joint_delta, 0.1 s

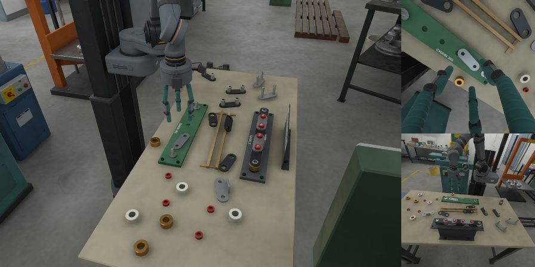R joints 25 34 17 124 -12 46 29, 353 -316 986, 0 0 -100, 99 -17 0, 68. Torso joints 798. Base. Camera 652 -1127 1581, -21 76 -62, 97 26 -1

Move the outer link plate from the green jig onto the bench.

R503496485493493525495500 T475
